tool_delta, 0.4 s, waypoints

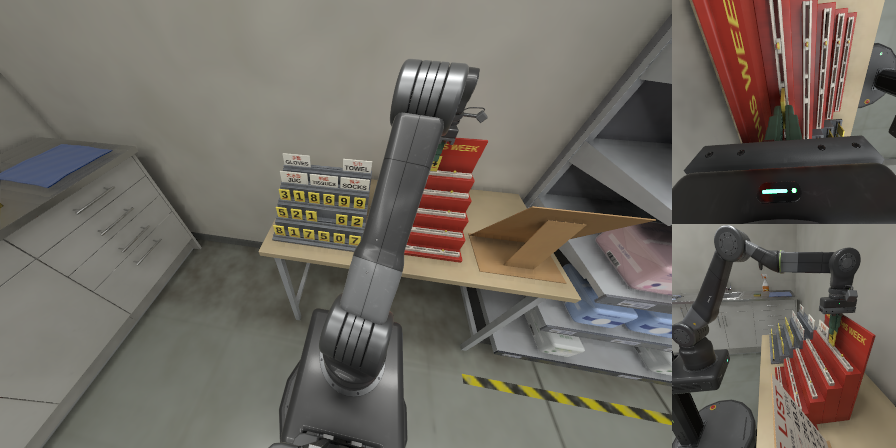R 346 408 704, 0 100 0, -17 0 -99, 4. Base. Camera 702, 0 73 68, 100 0 0

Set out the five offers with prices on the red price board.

R501500510500500500496 B500500500
